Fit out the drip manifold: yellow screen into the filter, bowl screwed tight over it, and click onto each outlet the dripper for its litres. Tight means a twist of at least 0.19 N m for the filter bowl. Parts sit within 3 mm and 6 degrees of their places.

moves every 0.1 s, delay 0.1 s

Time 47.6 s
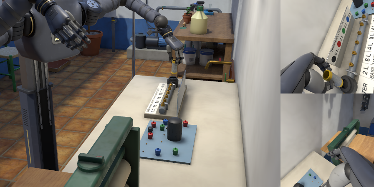C522 R459566532571567522520511403096t515488623i521606624m504606625r487607622l472604602e360583526 L552636699511599509437500578022t516472625i524435625m507434625r490457556l478458551e480561768

hold
L500500502497500501500
L501500505493500503500
L502500508490499505500
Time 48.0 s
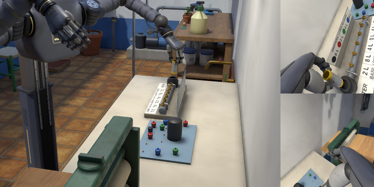C522 R459566532571567522520511403096t515488623i521606624m504606625r487607622l472604602e360583526 L552636700509599506437501578022t516472625i524435625m507434625r490457556l478458551e480561768

L503501510488498506500
L503501510486498507500
L503501510485498507500
L503501509485499507500
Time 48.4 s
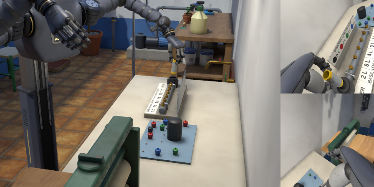C522 R459566532571567522520511403096t515488623i521606624m504606625r487607622l472604602e360583526 L553636703500599488435509575022t516472625i524435625m507434625r490457556l478458551e478562770

L503502508487499507500
L502507506491499505500
L500512504495499502500
L500512501498500501500
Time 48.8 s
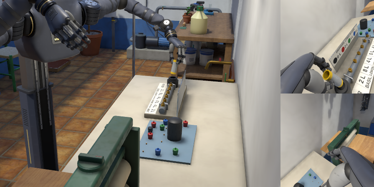C522 R459566532571567522520511403096t515488623i521606624m504606625r487607622l472604602e360583526 L554638706492596472433516572022t516472625i524435625m507434625r490457556l478458551e478566770

L500509500
L500507500
L501505501
L502503502
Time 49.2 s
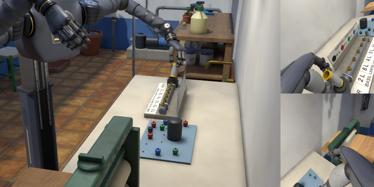C522 R459566532571567522520511403096t515488623i521606624m504606625r487607622l472604602e360583526 L554642706492595471433516572022t516472625i524435625m507434625r490457556l478458551e479568770

L503502503
L501502501501500499500
L499502499503500497500
L495502497506500493500
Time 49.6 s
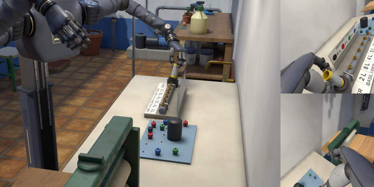C522 R459566532571567522520511403096t515488623i521606624m504606625r487607622l472604602e360583526 L555643706492596472433516572022t516472625i524435625m507434625r490457556l478458551e480568769

L492502494508500490500
L491503493509500489500
L491504493509500489500
L493505494506500492500
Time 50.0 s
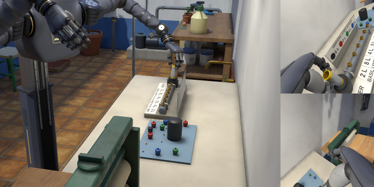C522 R459566532571567522520511403096t515488623i521606624m504606625r487607622l472604602e360583526 L552644705506598483435517574022t516472625i524435625m507434625r490457556l478458551e477565770

L496505496504500495500
L499504498
L499503499
hold
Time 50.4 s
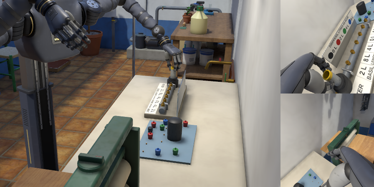C522 R459566532571567522520511403096t515488623i521606624m504606625r487607622l472604602e360583526 L551646703513598488436517575022t516472625i524435625m507434625r490457556l478458551e478561769

hold
hold
Lt500495498i500503499m500502499
Lt499500500i500501500m500501500
Lt500501500i500498500m500498500
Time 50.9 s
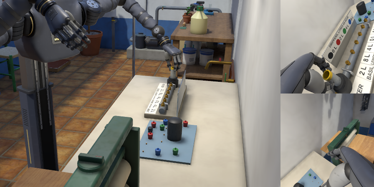C522 R459566532571567522520511403096t515488623i521606624m504606625r487607622l472604602e360583526 L551646703513598488436517575023t516473624i524435625m507434625r490457556l478458551e478561769

Lt500502500i500497500m500497500
Lt500503500i500496500m500496500
L500500500t500508500i500492500m500492500r500501502l500501501
Lt500515500i500485500m500485500r500502504l501502505
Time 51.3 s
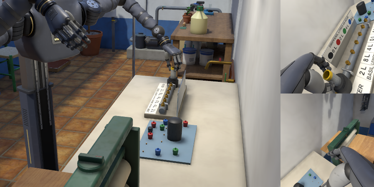C522 R459566532571567522520511403096t515488623i521606624m504606625r487607622l472604602e360583526 L551646703513598488436517575030t515476625i524431625m507431625r490457556l478458551e478561769

Lt500521500i500479500m500478501r500501503l500501503
Lt500519500i500481500m500481501r500501506l500502505
Lm500489500l500501504
Lr500501505
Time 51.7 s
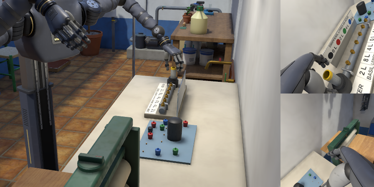C522 R459566532571567522520511403096t515488623i521606624m504606625r487607622l472604602e360583526 L551646703513598488436517575077t515499625i524407626m507407626r490459563l478461557e478561769

Lr500500502
Lr500500502l501500501
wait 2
Ll500500501
L500496500
L500487500
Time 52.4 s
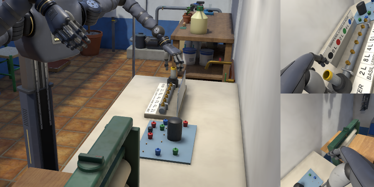C522 R459566532571567522520511403096t515488623i521606624m504606625r487607622l472604602e360583526 L551646703513598488436517575080t515501625i524406626m507406625r490460566l479461560e478561769

L499477496
L498469489500501500500
L498469475
L498478459501502501500
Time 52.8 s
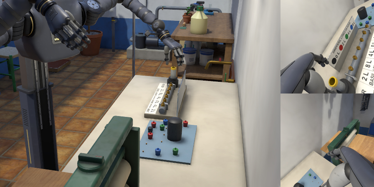C522 R459566532571567522520511403096t515488623i521606624m504606625r487607622l472604602e360583526 L551636700513598488437518576080t515501625i524406626m507406625r490460566l479461560e476557770

L497489446501503502500e526507488
L497495442501503502500
L498497443501502501500
L498499444501502501500
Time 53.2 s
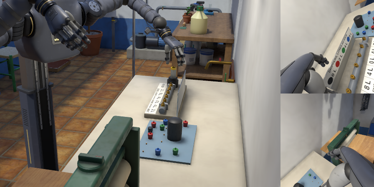C522 R459566532571567522520511403096t515488623i521606624m504606625r487607622l472604602e360583526 L549631678510599489440515578080t515501625i524406626m507406625r490460566l479461560e485560765

L497500443501502501500
L497502443501503501500
L497503443502503501500
L497504443502503501500e531539458
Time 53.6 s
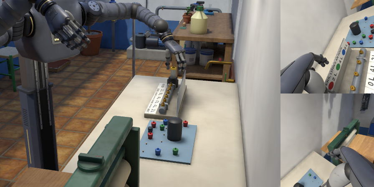C522 R459566532571567522520511403096t515488623i521606624m504606625r487607622l472604602e360583526 L547632654508599491442512581080t515501625i524406626m507406625r490460566l479461560e499578755

L497504443501503501500e529533452
L496505443501503501500
L496506444502503501500
L496507443502503501500
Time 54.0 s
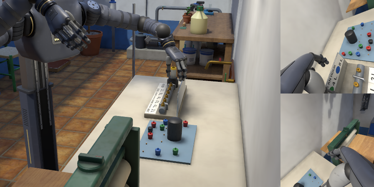C522 R459566532571567522520511403096t515488623i521606624m504606625r487607622l472604602e360583526 L546634630505600493446508584080t515501625i524406626m507406625r490460566l479461560e511593735

L497507443501503501500
L496508444501503501500
L496508445501503501500
L496509444501503501500
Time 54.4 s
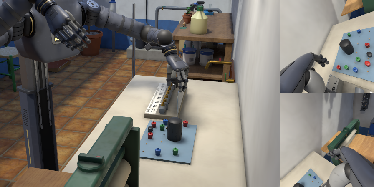C522 R459566532571567522520511403096t515488623i521606624m504606625r487607622l472604602e360583526 L544637606503600496449505586080t515501625i524406626m507406625r490460566l479461560e517601711

L497509444502503501500e501502443
L497509444502503501500e498498443
L497511445
L497513446500502500500
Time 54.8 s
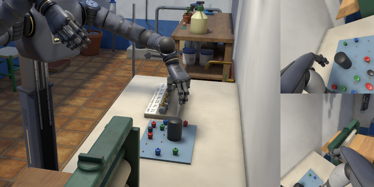C522 R459566532571567522520511403096t515488623i521606624m504606625r487607622l472604602e360583526 L542641582500600499453501588080t515501625i524406626m507406625r490460566l479461560e517603686

L497513452500502500500
L498513463500502500500
L499510477500501500500
L500505491
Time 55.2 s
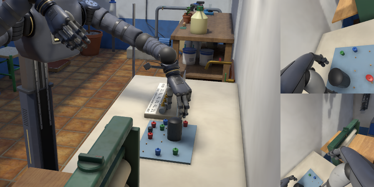C522 R459566531571567522520511403096t515488623i521606624m504606625r487607622l472604602e360583526 L540647563500600500456500590080t515501625i524406626m507406625r490460566l479461560e512602665

L501501499
hold
hold
hold
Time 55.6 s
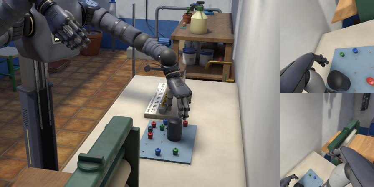C522 R459566532571567522520511403096t515488623i521606624m504606625r487607622l472604602e360583526 L540647562500600500456500590080t515501625i524406626m507406625r490460566l479461560e510602662

L500508500
L500516500
L499521501
L499520501
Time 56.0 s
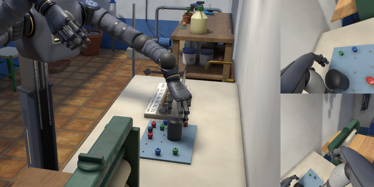C522 R459566532571567522520511403096t515488623i521606624m504606625r487607622l472604602e360583526 L540652562500600500455500590080t515501625i524406626m507406625r490460566l479461560e510604662

L499517500
L500512500
L500507500
L500503500
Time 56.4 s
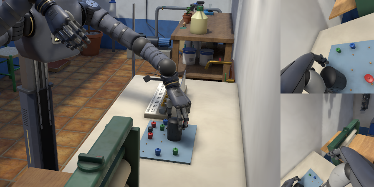C522 R459566532571567522520511403096t515488623i521606624m504606625r487607622l472604602e360583526 L540658562500600500456500590080t515501625i524406626m507406625r490460566l479461560e508607661

hold
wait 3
Lt500497500i500504500m500505500
hold
Lt500497500i500504500m500505500
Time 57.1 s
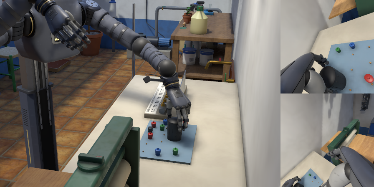C522 R459566532571567522520511403096t515488623i521606624m504606625r487607622l472604602e360583526 L540659562500600500456500590076t515499625i524408626m507408625r490460566l479461560e508607661

Lt500497500i500504500m500505500
Li500504500m500505500
Lt499497500i500504500m500505500
Lt499497500i500504500m500505500
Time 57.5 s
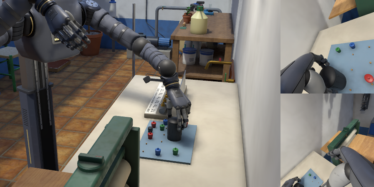C522 R459566532571567522520511403096t515488623i521606624m504606625r487607622l472604602e360583526 L540659562500600500456500590067t515496625i524413626m507415625r490460566l479461560e508607661

Li500504500m500505500
Lt500498500i500504500m500505500
Lt500497500i500504500m500505500
Li500505500m500505500
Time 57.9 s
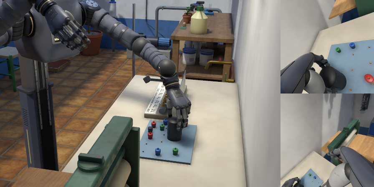C522 R459566532571567522520511403096t515488623i521606624m504606625r487607622l472604602e360583526 L540659562500600500456500590058t515493625i524418626m507421625r490460566l479461560e508607661

Lt500497500i500505500m500505500
Lt500502500i500505500m500501500
Li500506500
Li500506500
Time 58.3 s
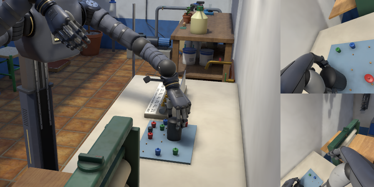C522 R459566532571567522520511403096t515488623i521606624m504606625r487607622l472604602e360583526 L540659562500600500456500590055t515493625i524424626m507423626r490460566l479461560e508607661

Li500501500m500501500
Lt501490500i499503499m500505499r500500499l500500499
Lt501481499i499506499m500509498r500500497l500500497
Lt502477498i499510498m499510497l501500497
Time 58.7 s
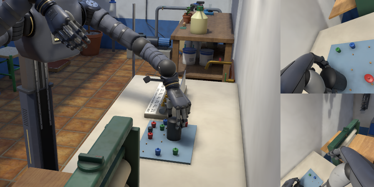C522 R459566532571567522520511403096t515488623i521606624m504606625r487607622l472604602e360583526 L540659562500600500456500590053t515493625i524426626m507425625r490460566l479461559e508607661

Lt501479498r500500497
L500494500t501477497i499513497m499512496r500500497l501499498
L500484500l500500498
L500470503500496500500m500512497r500500497l500500498
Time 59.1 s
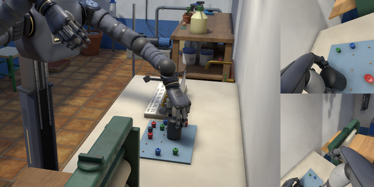C522 R459566532571567522520511403096t515488623i521606624m504606625r487607622l472604602e360583526 L540656562500600500455500590050t515492625i524427625m506426625r490460561l479460556e508606662

L500457508500491500500i499512498r500500497l500500498e512483510
L501451517500487500500
L502453527500485500500r500499497l500499498
L502459535500483500500
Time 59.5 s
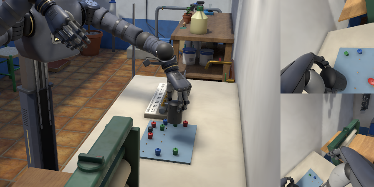C522 R459566532571567522520511403096t515488623i521606624m504606625r487607622l472604602e360583526 L541640567500600499443501582050t515492625i524427625m506426625r491460559l479460554e512601666

L503463541501482500500
L503468546501481501500r499499499l500499499
L503473548500481501500
L503479549501481501500e508492533
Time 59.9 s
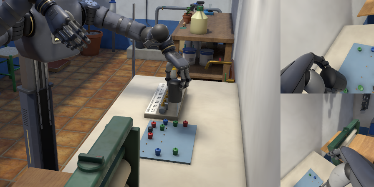C522 R459566532571567522520511403096t515488623i521606624m504606625r487607622l472604602e360583526 L542625585500600499423501564050t515492625i524427625m506426625r490458557l478459552e518597678

L503482549501481500500r500499499l500499499
L503484549501481500500
L503487549501480501500
L504488549501480501500
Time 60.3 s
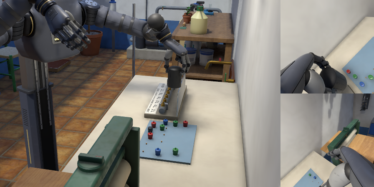C522 R459566532571567522520511403096t515488623i521606624m504606625r487607622l472604602e360583526 L544617606501600499409501540050t515492625i524427626m506426625r490458556l478458551e521595692

L503490548501481501500
L503492548501481501500
L503493549501481500500
L503494549501481500500e498488533
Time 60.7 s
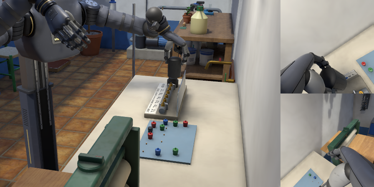C522 R459566532571567522520511403096t515488623i521606624m504606625r487607622l472604602e360583526 L545613626500600499401500513050t515492625i524427626m506426625r490457556l478458551e521594704

L503495549501481501500e498477537
L503496550500480501500e496470538
L504497550500480500500e492477538
L504498551501481500500e489486536
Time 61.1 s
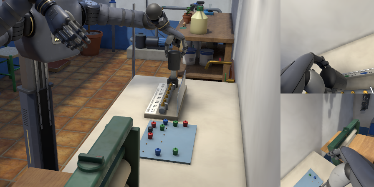C522 R459566532571567522520511403096t515488623i521606624m504606625r487607622l472604602e360583526 L547611647501600499401501484050t515492625i524427626m506426625r490457556l478458551e520586719

L503499551501481501500
L503501552500481501500
L503502554500481501500
L503504555501481500500
